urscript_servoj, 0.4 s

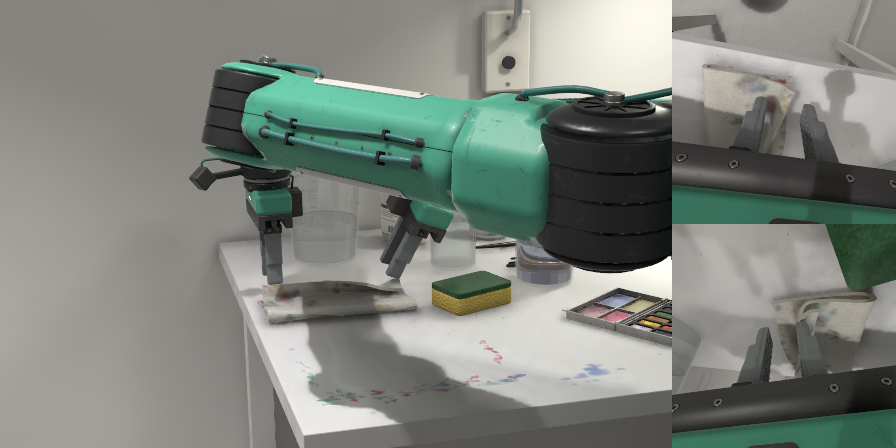R joints 83 -18 -89 32 87 -59 -43, 752 243 49, 25 38 -89, -97 3 -26, 25. L joints 94 36 -110 50 104 -79 -78, 767 412 48, -1 -1 -100, 100 0 -1, 34. Torso joints 505. Camera -698 634 516, 94 -20 -26, -22 -98 -3
servoj([1.4414, -0.3136, -1.5478, 0.5520, 1.5124, -1.0252, -0.7421]) # right
rq_move(198) # right
servoj([1.6351, 0.6301, -1.9122, 0.8795, 1.8171, -1.3742, -1.3555]) # left
rq_move(177) # left
set_torso([0.505])

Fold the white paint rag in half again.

servoj([1.5369, -0.2607, -1.5528, 0.6385, 1.5634, -1.0755, -0.7048]) # right
rq_move(153) # right
servoj([1.7199, 0.6387, -1.9375, 0.9200, 1.8435, -1.4257, -0.9345]) # left
